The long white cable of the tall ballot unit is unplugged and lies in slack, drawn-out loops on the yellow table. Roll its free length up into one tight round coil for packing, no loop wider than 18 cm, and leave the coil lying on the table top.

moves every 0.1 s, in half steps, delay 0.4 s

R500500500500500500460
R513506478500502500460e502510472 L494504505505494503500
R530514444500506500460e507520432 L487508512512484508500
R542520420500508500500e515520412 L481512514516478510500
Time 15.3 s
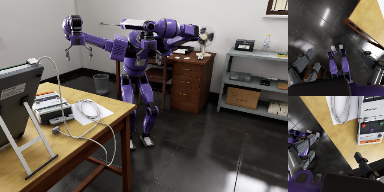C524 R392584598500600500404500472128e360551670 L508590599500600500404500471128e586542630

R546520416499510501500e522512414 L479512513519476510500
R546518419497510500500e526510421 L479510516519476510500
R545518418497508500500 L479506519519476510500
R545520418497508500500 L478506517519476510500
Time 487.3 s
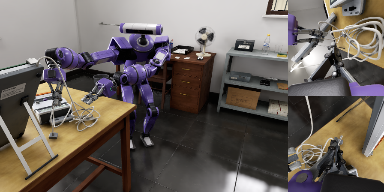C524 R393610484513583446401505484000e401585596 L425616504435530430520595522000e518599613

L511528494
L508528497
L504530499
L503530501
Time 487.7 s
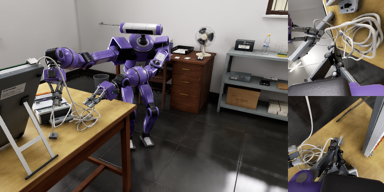C524 R393610484513583446401505484000e401585596 L428621502435530430520595522000e518601613

L501528502
L503528501
L503528501
L504530500
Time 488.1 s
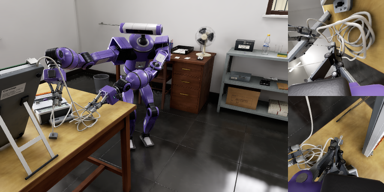C524 R393610484513583446401505484000e401585596 L430627501435530430520595522000e517604614

L503528501
L502526499
L500518500
hold
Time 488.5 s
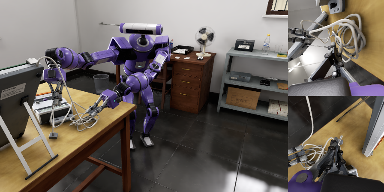C524 R393610484513583446401505484000e401585596 L431633501435530430520595522000e517607615

hold
hold
L501506502503500497500
L503512503506500493500
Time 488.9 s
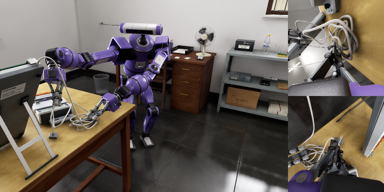C524 R393610484513583446401505484000e401585596 L431638502435530430520596522000e515609616

L506514504508500493500
L504516505508500493500
L503510503
hold
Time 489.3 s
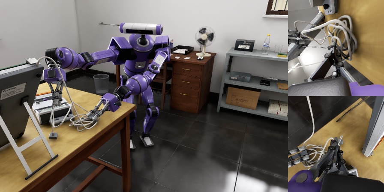C524 R393610484513583446401505484000e401585596 L431639502435532431521595523000e514609616

hold
hold
hold
L498484501
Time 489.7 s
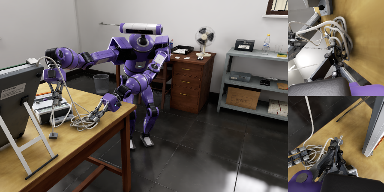C524 R393610484513583446401505484000e401585596 L432641503436537432525593527000e515608616

L498466501
L498458501498500501500
L497460503
L497460503499502503500
L492456503497502503500
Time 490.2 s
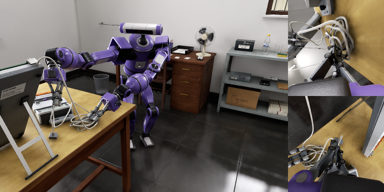C524 R393610484513583446401505484000e401585596 L432639503437537432525593527000e516608615

L491452503497500503500
L488448507497500503500
L486448507497500503500
L487450505497500503500
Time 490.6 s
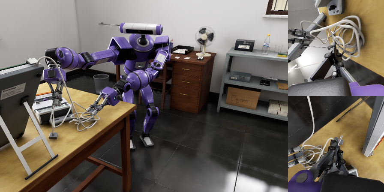C524 R393610484513583446401505484000e401585596 L431630503436535432524594526000e520604613

L491468503
hold
L500500500
hold
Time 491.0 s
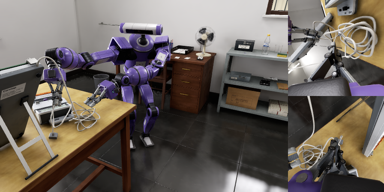C524 R393610484513583446401505484000e401585596 L428619504435532431522595524000e521601612

hold
hold
hold
hold
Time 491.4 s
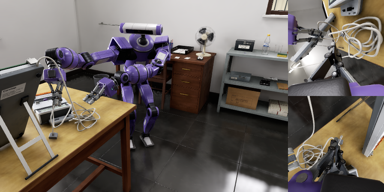C524 R393610484513583446401505484000e401585596 L427616505435532431521595524000e521599612

hold
hold
hold
hold
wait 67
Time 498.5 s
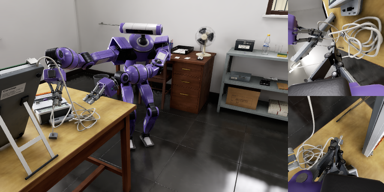C524 R393610484513583446401505484000e401585596 L427616505435532431521595523000e522599612

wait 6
R504482505500498500500 L514496514e538500493
R508466510 L528492530502498499500
R510456516500496500500 L537492537502496499500
R510458516 L533492539502496499500
R507460512503496501500 L531494538501496497500
R509462512 L532492535
R512462515500496500500 L535492536502498499500e550512503
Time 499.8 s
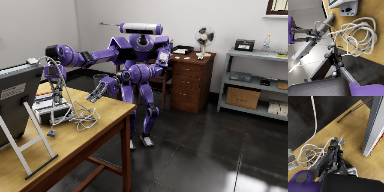C524 R394605486514583446402505483000e401583597 L431615509436532430521595524000e529600611

R513466519500494500500 L535492536502496499500e548510504
R514472520502494499500 L533490537502496499500
R517478524504494499500 L531494533
R520482527503492497500 L520496520502498499500
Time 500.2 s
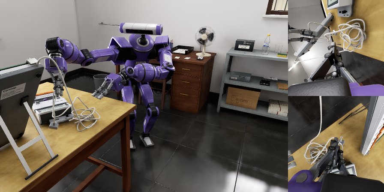C524 R396596489515584447402505480000e401580597 L438613517438533429522594525000e541605611

R521484528501492497500
R519484529501492497500
R520486527503492497500e485498512
R515492518502494499500e488496509
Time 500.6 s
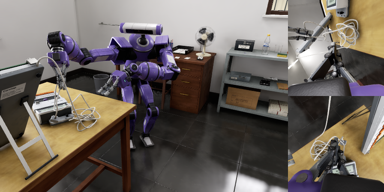C524 R399590494518584449403506476000e399578598 L445612524440534427521594527000e551608612

hold
hold
hold
hold
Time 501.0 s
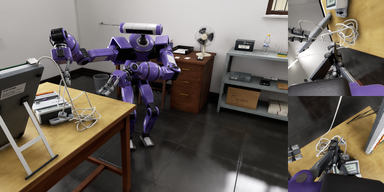C524 R404587500522585451405508471000e395579601 L445612525441535427522594527000e552608612

hold
hold
L500500500
hold
